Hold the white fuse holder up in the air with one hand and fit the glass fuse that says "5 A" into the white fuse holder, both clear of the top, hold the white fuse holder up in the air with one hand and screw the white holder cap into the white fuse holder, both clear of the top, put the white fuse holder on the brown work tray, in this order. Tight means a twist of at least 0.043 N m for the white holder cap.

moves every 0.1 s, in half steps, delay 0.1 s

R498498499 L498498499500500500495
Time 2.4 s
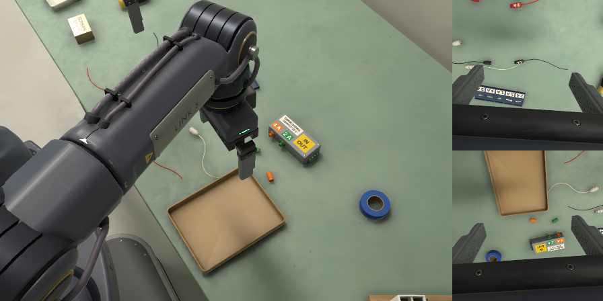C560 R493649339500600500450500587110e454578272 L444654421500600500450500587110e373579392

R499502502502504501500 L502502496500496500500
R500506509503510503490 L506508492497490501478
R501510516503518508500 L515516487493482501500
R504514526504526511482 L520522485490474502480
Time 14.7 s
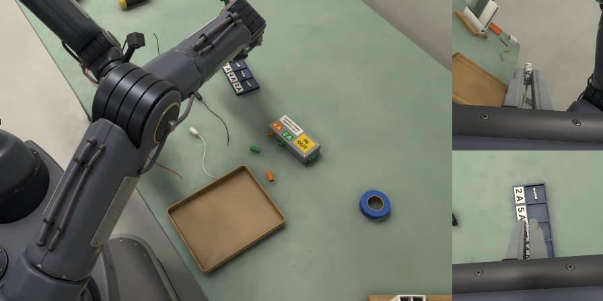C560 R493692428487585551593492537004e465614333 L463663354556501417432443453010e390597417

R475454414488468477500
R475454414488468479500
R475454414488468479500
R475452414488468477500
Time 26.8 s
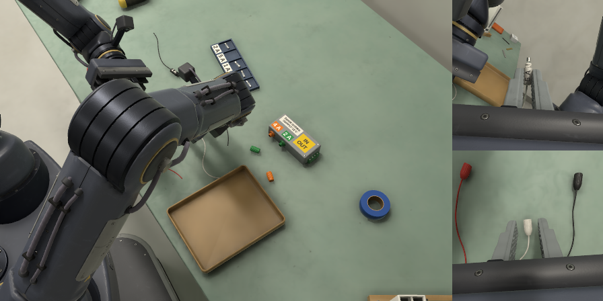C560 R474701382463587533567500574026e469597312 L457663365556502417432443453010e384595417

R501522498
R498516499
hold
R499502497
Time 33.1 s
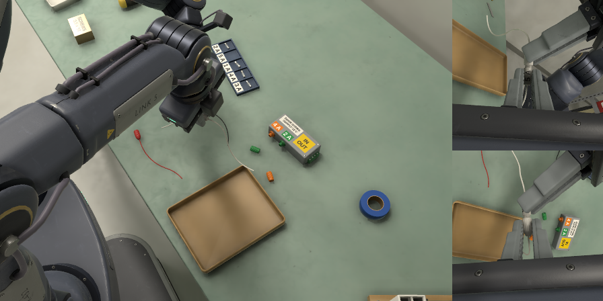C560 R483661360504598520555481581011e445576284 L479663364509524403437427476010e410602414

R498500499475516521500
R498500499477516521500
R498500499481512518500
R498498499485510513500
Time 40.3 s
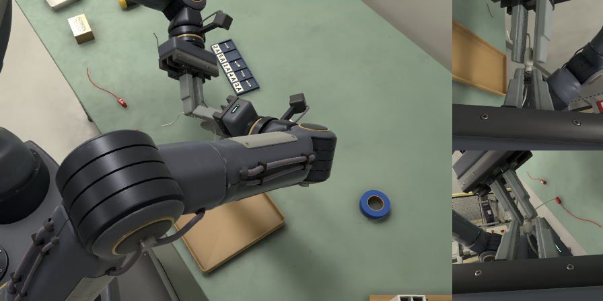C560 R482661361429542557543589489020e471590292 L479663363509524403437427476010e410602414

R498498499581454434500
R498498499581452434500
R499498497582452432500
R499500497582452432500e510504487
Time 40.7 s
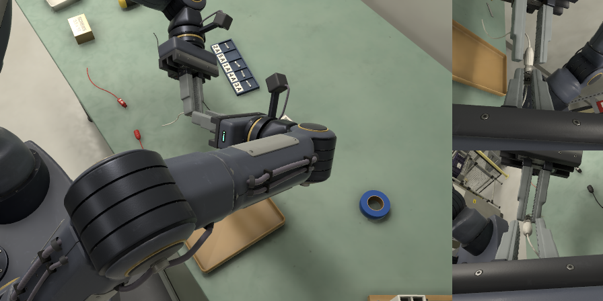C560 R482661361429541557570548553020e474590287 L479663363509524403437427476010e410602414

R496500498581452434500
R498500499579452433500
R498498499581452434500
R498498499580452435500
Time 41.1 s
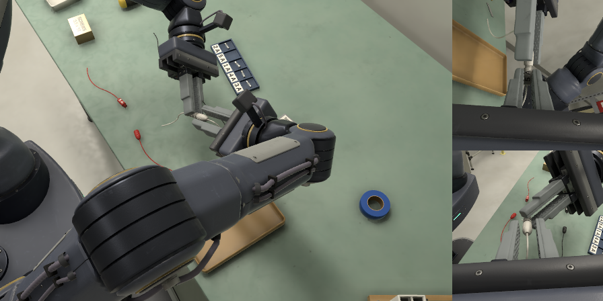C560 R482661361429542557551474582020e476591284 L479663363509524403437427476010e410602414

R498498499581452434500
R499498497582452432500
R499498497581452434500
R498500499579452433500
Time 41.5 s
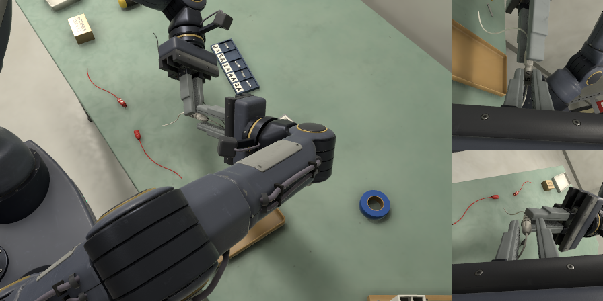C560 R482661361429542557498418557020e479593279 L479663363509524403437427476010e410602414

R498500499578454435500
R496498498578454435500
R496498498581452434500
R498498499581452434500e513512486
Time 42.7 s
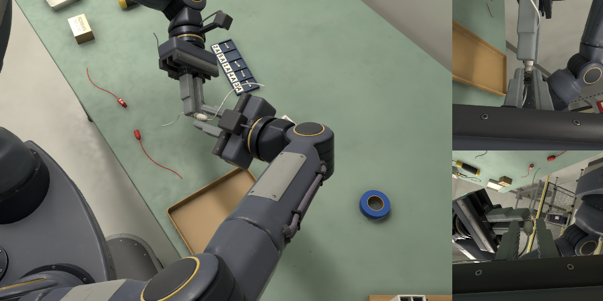C560 R482661361429542557459542419020e488602266 L479663363509524403437427476010e410602414

hold
R498498499
R498498499500500500500
hold
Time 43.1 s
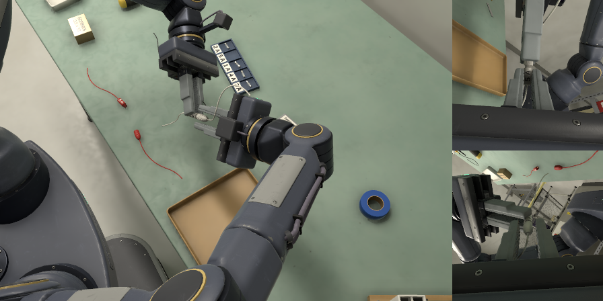C560 R482661361430542557472558423020e489604264 L479663363509524403437427476010e410602414

hold
hold
R498500499
R498502499500500500493
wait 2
R498498499
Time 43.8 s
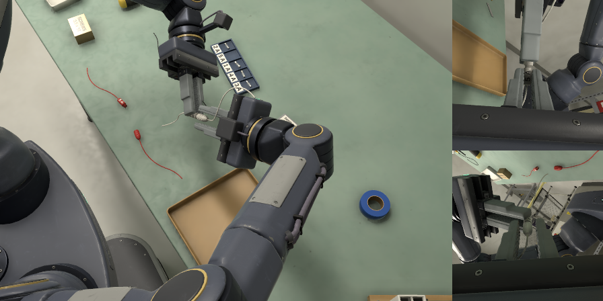C560 R482661361429542557472558423020e489604264 L479663363509524403437427476010e410602414

hold
R498498499500500500495
hold
hold
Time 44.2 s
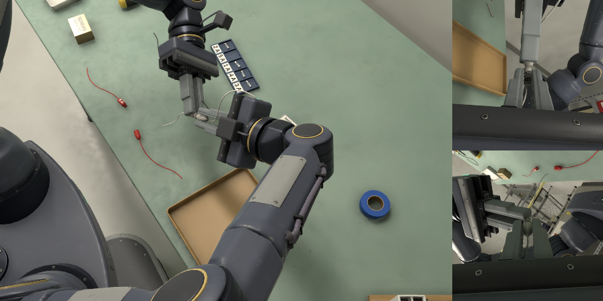C560 R482661361429542557472558423012e489604264 L479663363509524403437427476010e410602414

R498498499494502504500
R498498499468518527496
R498498499439536551500
R498498499423546564500e483476527
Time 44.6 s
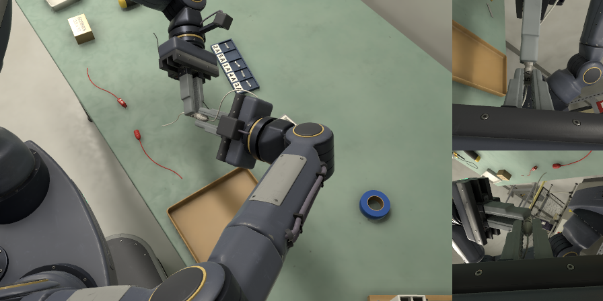C560 R482661361429542557463547420011e489603265 L479663363509524403437426476010e410602414

R498498499420546565500
R498498499420548565500
R498500499420548565500
R498498499422548565500
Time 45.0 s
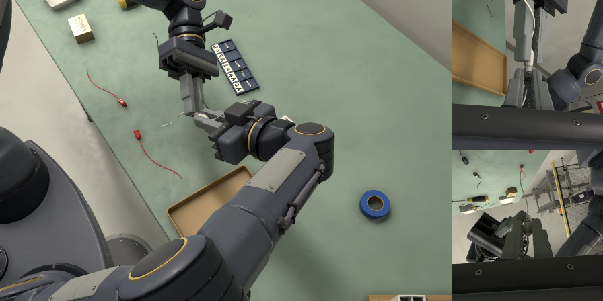C560 R482661361429542557431476432011e485599270 L479663363509524403437427476010e410602414

R498498499419548566500
R498498499419548566500
R498498499420548565500
R500500500419548566500
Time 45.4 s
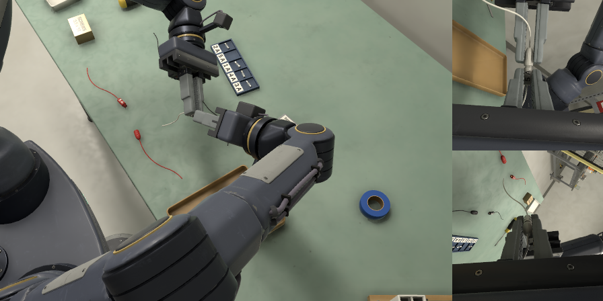C560 R482661361429542557443419488011e482596274 L479663363509524403437427476010e410602414

R500500500419548566500
R500500500422548565500
R498498499419548566500
R498500499420548565500
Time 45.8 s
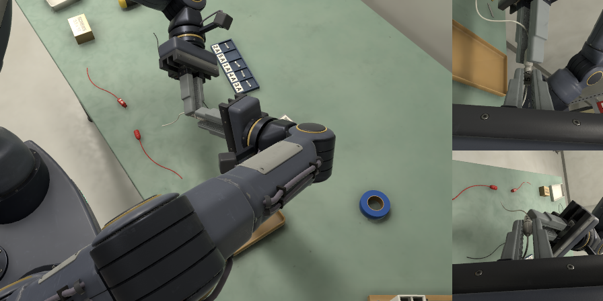C560 R482661361429541557492415552011e480594279 L479663363509524403437427476010e410602414

R498500499420548565500
R498500499419548566500e486494526
R498500499419548566500
R500500500419548566500
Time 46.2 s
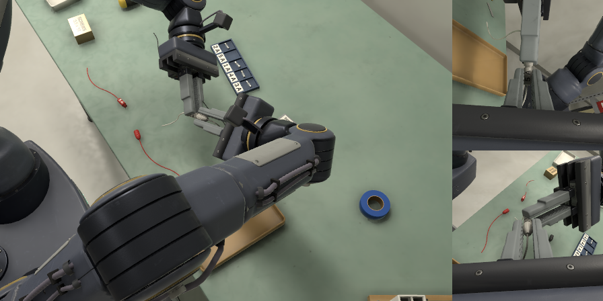C560 R482661361429541557547467582011e477592283 L479663363509524403437426476010e410602414

R498500499420548565500
R498500499420548565500
R498500499419548566500
R498500499419548566500
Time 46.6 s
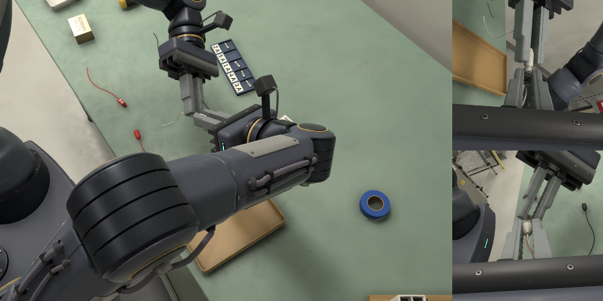C560 R482661361429541557571540558011e474591287 L479663363509524403437427476010e410602413

R498500499420548565500
R498500499417548566500
R498500499419548566500
R498500499419548566500e488498527
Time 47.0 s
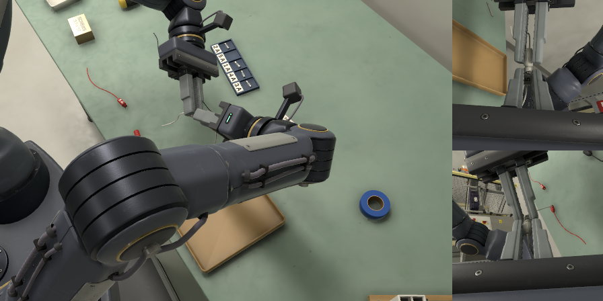C560 R482661361429541557548588496011e472590291 L479663363509524403437427476010e410602413

R498500499423546564510
R498498499452528538509
R498498499483510514500
hold
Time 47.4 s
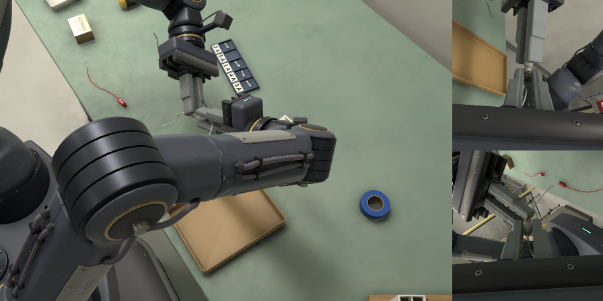C560 R482661361429541557502582443011e470589295 L479663363509524403437427476010e410602414

hold
hold
R497500497504496495500
R497500497532480473500
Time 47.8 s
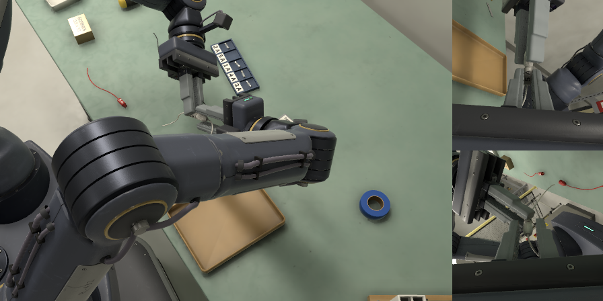C560 R482661361429541557502582443020e470589295 L479663363509524403437426476010e410602414

R498498499563464449500
R498498499577456436500
R499498497581454434500
R499498497582452432500
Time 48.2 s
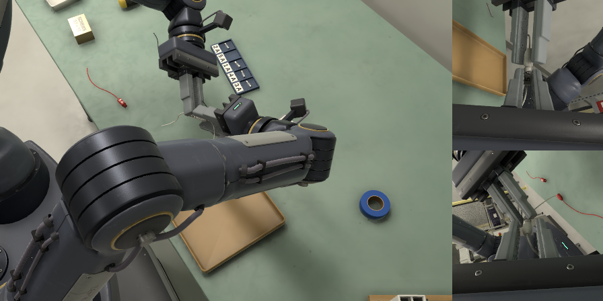C560 R481661361429541557543590489020e472590291 L479663363509524403437427476010e410602414

R500500500579452433500
R498498499581452434500
R499498497581452434500e510506487
R499498497581452434500
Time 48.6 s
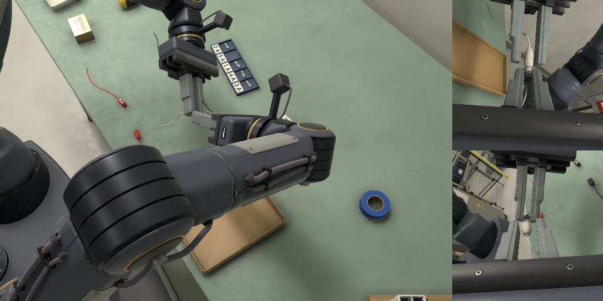C560 R482661361429542557569555546020e474590288 L479663363509524403437427476010e410602414

R498498499581452434500
R498498499581452434500
R499500497582452432500
R498500499581452434500
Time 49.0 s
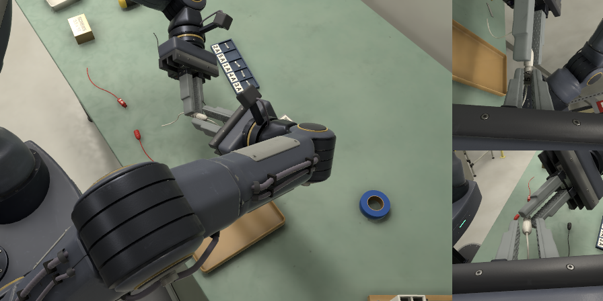C560 R482661361429542557556484581020e476591284 L479663363509524403437427476010e410602414

R498500499581452434500
R498498499580452435500
R499498497581452434500
R499498497581452434500
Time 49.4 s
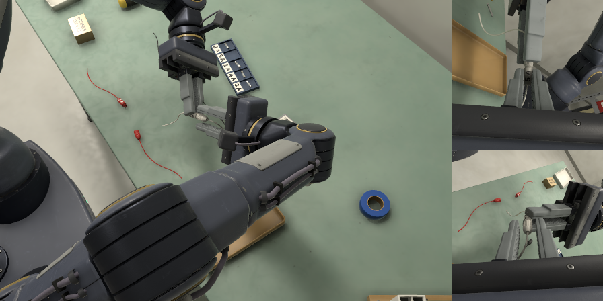C560 R482661361429541557506423563020e479593280 L479663363509524403437427476010e410602414

R496498498581452434500
R498500499581454434500e511508485
R498500499581454434500
R498498499578452435500
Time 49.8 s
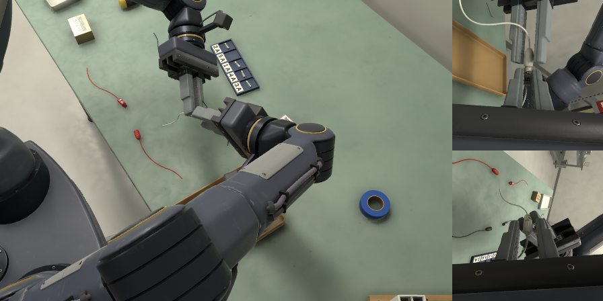C560 R482661361429541557451413503020e482595276 L479663363509524403437427476010e410602414

R499498497579452433500
R499498497581454434500
R498498499581454434500
R498498499579452433500
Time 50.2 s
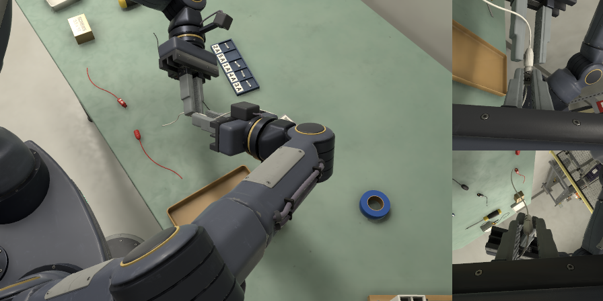C560 R482661361429541557429460441020e484598271 L479663363509524403437427476010e410602414

R498498499581452434500
R498500499580454435500
R498500499574456439500
R498498499546472462500
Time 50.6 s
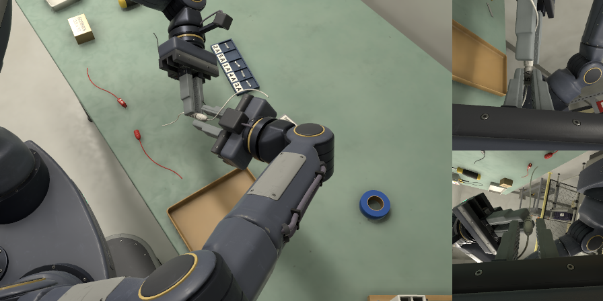C560 R482661361429541557454535418020e488602266 L479663363509524403437427476010e410602414

R498498499518488484500
R498498499503498497500
hold
hold
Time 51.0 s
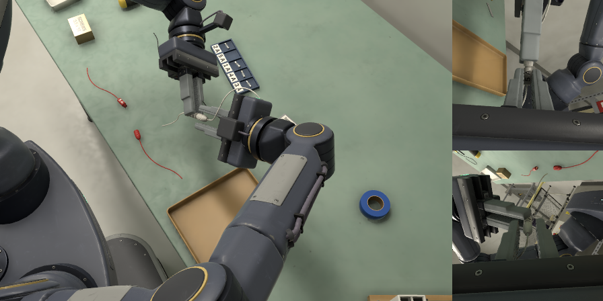C560 R482661361429541557472558423020e489604265 L479663363509524403437427476010e410602414

R496500498500502500500
R496498498500502500493
hold
hold
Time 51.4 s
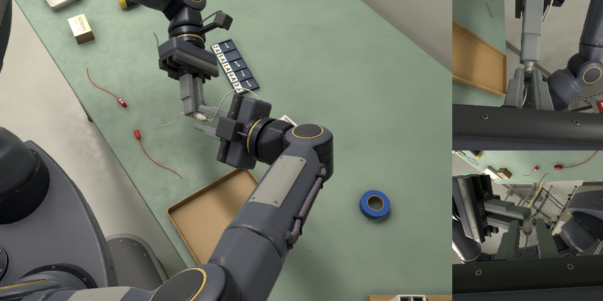C560 R482661361429541558471558424020e489604264 L479663363509524403437427476010e410602414

R498500499500502500494
hold
hold
R498498499496502505500
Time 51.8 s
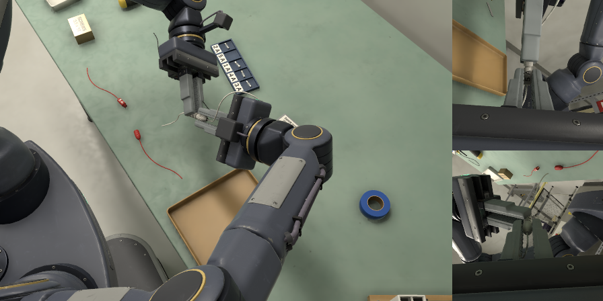C560 R482661361430541558471558424012e489604264 L479663363509524403437427476010e410602414

R498498499468518527496
R498500499439536551500e485478524
R497500501423546564500
R497498501419548566500
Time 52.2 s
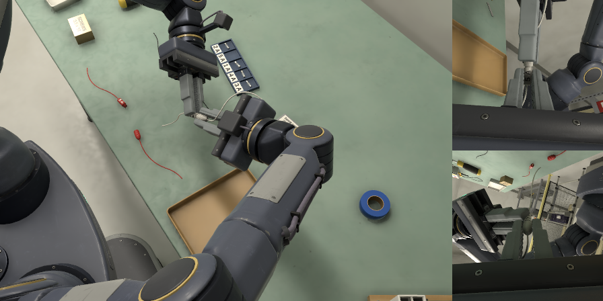C560 R482661361430541558446523419011e488602266 L479663363509524403437426476010e410602414

R498498499422546565500
R498500499421548567500
R498500499421548567500
R498498499422546565500
